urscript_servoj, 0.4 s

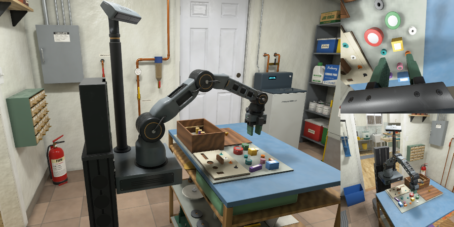R joints -3 45 69 3 66 92, 628 41 138, 0 4 -100, 100 1 0, 37. Torso joints 470. Base. Camera -107 -965 561, 25 93 -26, 96 -26 -1
servoj([-0.0579, 0.7886, 1.1983, 0.0466, 1.1557, 1.6013])
rq_move(155)
set_torso([0.470])
set_base([0.000, 0.000, 0.0000])

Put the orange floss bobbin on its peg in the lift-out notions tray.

servoj([0.0172, 0.9690, 1.0345, -0.0036, 1.1411, 1.5456])
set_base([0.000, 0.000, 0.0001])
